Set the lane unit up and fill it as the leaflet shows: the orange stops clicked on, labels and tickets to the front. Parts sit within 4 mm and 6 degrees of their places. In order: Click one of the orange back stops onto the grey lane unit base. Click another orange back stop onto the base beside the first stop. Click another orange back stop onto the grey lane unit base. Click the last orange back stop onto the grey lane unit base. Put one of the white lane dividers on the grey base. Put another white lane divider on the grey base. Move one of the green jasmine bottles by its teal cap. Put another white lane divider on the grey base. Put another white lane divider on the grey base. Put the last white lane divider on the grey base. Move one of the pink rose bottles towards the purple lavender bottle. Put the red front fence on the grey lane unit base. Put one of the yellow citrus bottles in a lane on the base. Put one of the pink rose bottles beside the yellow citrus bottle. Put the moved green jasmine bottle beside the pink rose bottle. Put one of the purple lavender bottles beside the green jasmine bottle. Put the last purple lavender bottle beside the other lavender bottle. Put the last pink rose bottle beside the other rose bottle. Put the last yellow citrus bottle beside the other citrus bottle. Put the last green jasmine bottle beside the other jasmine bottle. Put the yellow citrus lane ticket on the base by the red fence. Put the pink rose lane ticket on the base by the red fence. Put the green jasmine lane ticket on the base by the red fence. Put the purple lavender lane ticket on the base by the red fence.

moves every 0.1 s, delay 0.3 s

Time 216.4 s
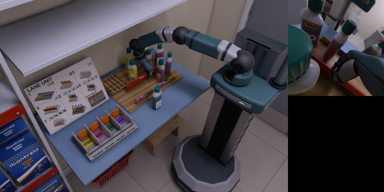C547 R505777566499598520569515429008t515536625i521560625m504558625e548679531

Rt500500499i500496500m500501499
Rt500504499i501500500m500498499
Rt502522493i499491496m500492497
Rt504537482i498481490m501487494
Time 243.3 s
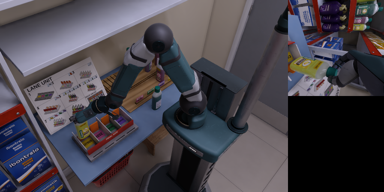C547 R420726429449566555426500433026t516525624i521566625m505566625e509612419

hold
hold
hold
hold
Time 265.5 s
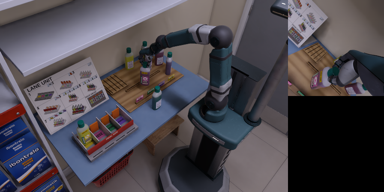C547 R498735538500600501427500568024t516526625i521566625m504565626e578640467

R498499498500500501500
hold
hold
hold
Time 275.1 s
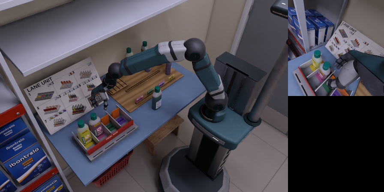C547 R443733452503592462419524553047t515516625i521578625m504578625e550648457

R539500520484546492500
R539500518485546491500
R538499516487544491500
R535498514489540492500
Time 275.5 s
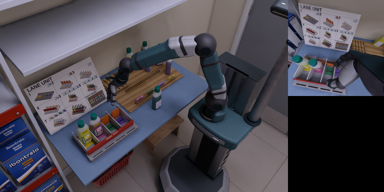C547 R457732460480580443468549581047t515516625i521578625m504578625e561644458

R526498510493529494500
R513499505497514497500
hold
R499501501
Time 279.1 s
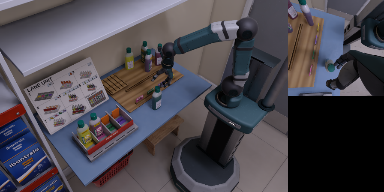C547 R518737500437578496577563506050t515514625i521579625m504579625e608639482

R500500500
hold
hold
hold
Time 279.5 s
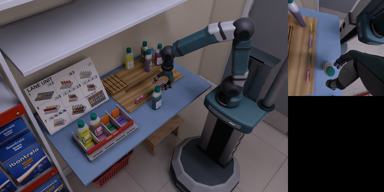C547 R520741500440580500580560500050t515514625i521579625m504579625e606640482

hold
R500509500t500505500i500495500m500495500
R499518501
R499522501t500505500i500495500m500495500
R500520501t500505500i500495500m500495500
R501512500t500504500i500495500m500495500
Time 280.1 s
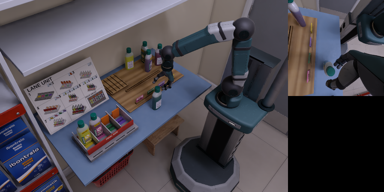C547 R520742500440580500580560500049t515515625i521578625m504578625e605640482

Rt500501500i500495500m500495500
Rt500501500i500495500m500495500
Ri500495500m500495500
Ri501500500m500495500
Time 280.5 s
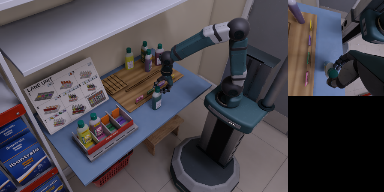C547 R519749500439580500580561500038t515518625i521571625m504572625e601640483

Ri500501500m500495500
Ri500499500m500500499
Rt500508499i500495499m500500499
Rt500512498i500493499m500499499
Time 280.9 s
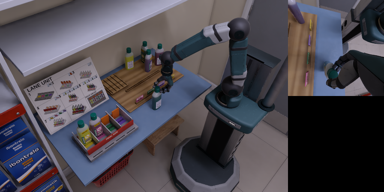C547 R520749500439579500579561500035t515516625i521568626m504566625e601640483

R499501500500498499500t500514497i500493498m500497499
R499501502500484499500t500511498i499494498
R498501505500469500500t500508499i499495499
R498501506500459500500i499496499
R497501506500455500500m500498500
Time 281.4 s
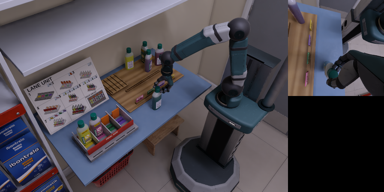C547 R520749500439580499580561501033t516518624i522567625m504566625e601640483

R496501505500454500500
R495501505500453500500
R494501504500453500500
R494501503500453500500
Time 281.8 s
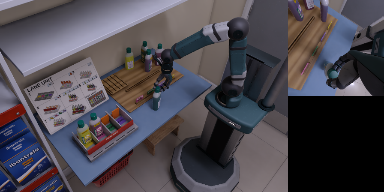C547 R519749501448580470569560540033t516517624i521566625m504565625e600641484

R494501501500454500500
R493501500500454500500
R493501499500453500500
R493501499500453500500t498509499
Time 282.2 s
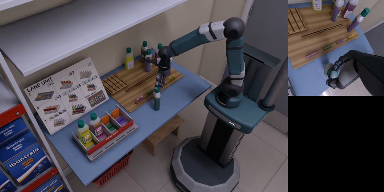C547 R518749502477580444530560574033t516517624i521566625m504565625e596642487

R494501498500453500500
R494501496500454500500
R495501495500454500500
R495501494500454500500
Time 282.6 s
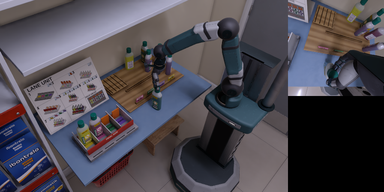C547 R517749502516580442479560577033t516517624i521566625m504565625e590643488

R497501494500456501500
R498501495500462501500
R499501497500476500500
R499501499500490500500
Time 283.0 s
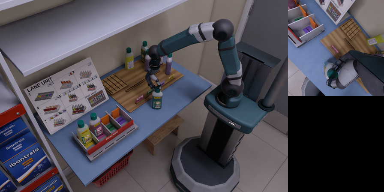C547 R516749501548580463437561549033t515517625i521566625m504565625e585645489

hold
hold
Rt499507499i500498500
Rt500502500i500499500m500499500
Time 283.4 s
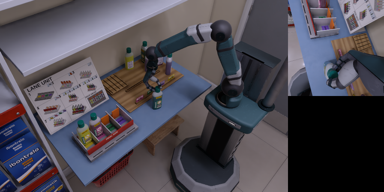C547 R516749500558580483424560523033t515517625i521566625m504565625e583646488

Rt500499500i500501500m500501500
Rt500497500i500503500m500504500
Rt500495500i500506500m500506500
Rt500492500i500513500m500515500
Rm500512500
R500500500t500500499
Rt500504500i500503500
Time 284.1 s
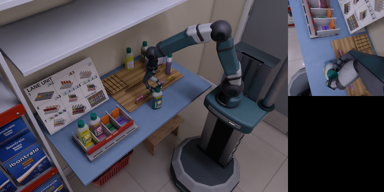C547 R516749500558580483424560523040t515513625i521568625m504568625e583646488

Rt500505500
hold
hold
hold
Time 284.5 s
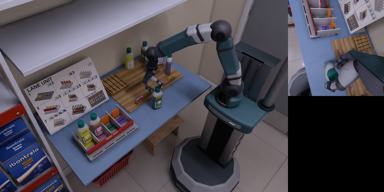C547 R516750500558580483423560523054t515510624i521579625m504580625e583646488

hold
R500498500
R500488500
R500477500501500504500
R502471499504501518500
R505473498507502532500
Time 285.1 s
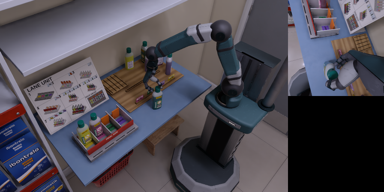C547 R516749500558580483423560523052t515513624i521580625m504580625e584646488

R510482497509501538500
R512492497509499535500
R509502498508496525500
R505507499507494514500
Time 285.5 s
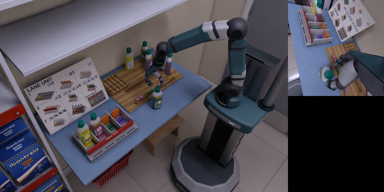C547 R516739500530595488410533528052t515513624i521580625m504580625e600641484

R502507499504495505500
hold
hold
R500500500500500500500
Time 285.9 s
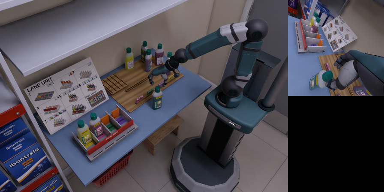C547 R518740500500600500403500524052t515513624i521580625m504580625e618639480

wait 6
R499509500t500505500i500495500m500495500
R499519501
R500523501i500495500m500495500
R500521500t500504500i500495500m500495500
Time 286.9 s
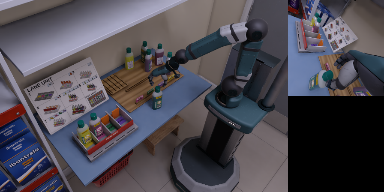C547 R518740500500600500403500523052t515513624i521580625m504580625e619639480

R501513500t500504500i500495500m500495500
R500505500t500504500i500495500m500495500
Rt499504500i500495500m500495500
Rt499505500i500495500m500495500
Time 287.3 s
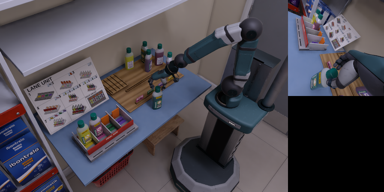C547 R518748500500600500403500523041t516518625i521574625m504574625e612639481

Rt500505500i500495500m500495500
Rt500505500i500495500m500495500
Rt500500499i501500500m500495500
Rt500505499i500497499m500499499
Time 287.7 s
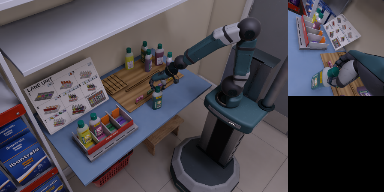C547 R518750500500600500403500523030t515523625i521568625m504568625e611639481

Rt501512497i500493498m501498498
Rt501515497i500492498m501498498
Rm500496499
R500498500i499492498
R500489500i499491498
R500481500
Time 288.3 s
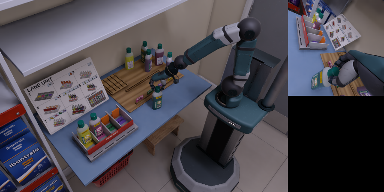C547 R518750500500600500403500523025t515525624i522566625m504566625e611639481

R500483500t501515496i499490497m501495498
R500492500t502516496i499489497m501494498
Rt502517495
hold
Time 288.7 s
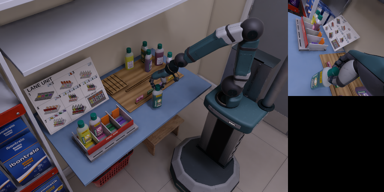C547 R518745500500600500403500523025t515525624i521566626m504565626e614639481

hold
hold
R500499500
hold
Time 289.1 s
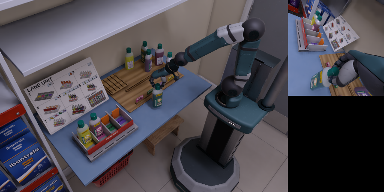C547 R518744500500600500403500523025t516526624i521566626m504565626e616639480

hold
hold
R492493496500499500500
R483486491500497500500
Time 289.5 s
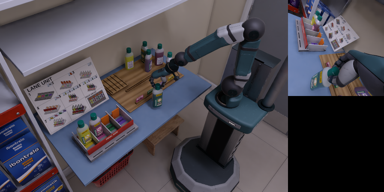C547 R518744500500600500403500523025t516526624i521566626m504565626e616639480

R471481484500494500500t500516496i500488496m500494497
R461479478500492501500
R454477473500491501500
R452477470500491501500
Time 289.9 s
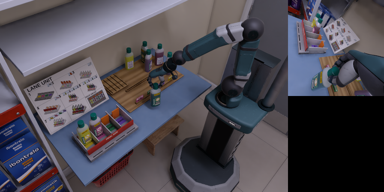C547 R513741497500600500402500520025t516526624i521566626m504565626e615639481

R451478468500491501500
R451481467500492502500
R450486466500492502500
R449491466500493501500
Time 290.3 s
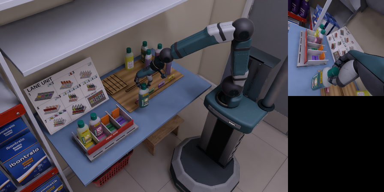C547 R495732487500600501400500508025t515525624i521565625m504565625e604640481

R448494466500493501500
R448496467500494501500
R452497470500495501500
R457498473500496501500
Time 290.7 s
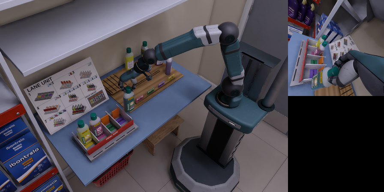C547 R474727474499600501400499497025t515525624i521565625m504565625e588644480

R465500478500497502500
R472501482500497502500
R480502488
R487502493
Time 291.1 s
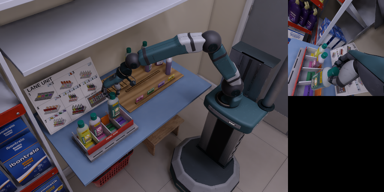C547 R454726462499600501401499489025t515525624i521565625m504565625e571652476

R495502497
R499499498
hold
R500499500500500500500
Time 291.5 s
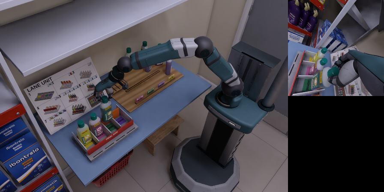C547 R447727458497600501401498487025t515525624i521565625m504565625e563658474

hold
hold
hold
hold
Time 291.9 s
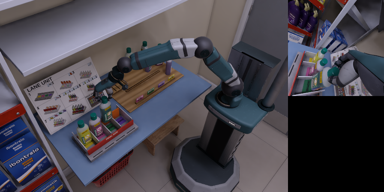C547 R446727458497600501401497487025t515525624i521565625m504565625e562658474

hold
Rt502517496
R500502501500501500500
R500509503499502498500
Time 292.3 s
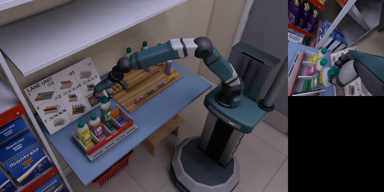C547 R446727458497600501401497487025t515525624i521565625m504565625e562658474

R500513503499503498500
R499513502499502499500
R500510501
R500508500
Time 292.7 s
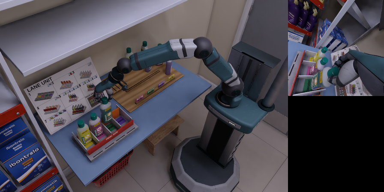C547 R447730458499600500401499489025t515525625i521565625m504564625e562659474

R500505500
hold
R501500500
hold
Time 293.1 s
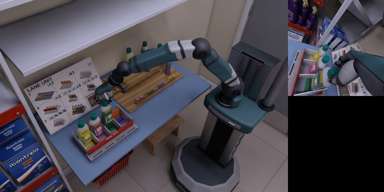C547 R446734458499600499400499490025t515525625i521565625m504564625e560660474

hold
hold
hold
hold
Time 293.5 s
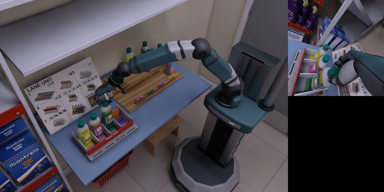C547 R446735458499600499400499490025t515525625i521565625m504564625e560660474

R499507500
R499516501501500499500
R498523501
R498524501501499499500t501518495m501496499
R499521500
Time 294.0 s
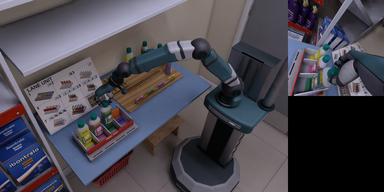C547 R446737458499600499400499490025t515525625i521565625m504564625e560661474

R499515500
R500507500
hold
hold
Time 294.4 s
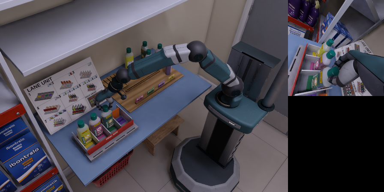C547 R445746459501600501401501489025t515526624i521565625m504565625e557664474

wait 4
R500498500
R500497500
R500496500
R500496500
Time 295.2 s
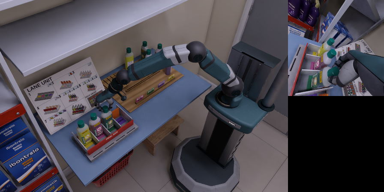C547 R445747459501600500401501489025t515526624i521565625m505565625e556664474

hold
hold
hold
hold
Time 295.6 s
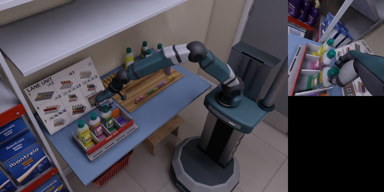C547 R445747459501600500401501489025t515526624i521565625m505565625e556664474

hold
R500499501
R500500501
R500500501
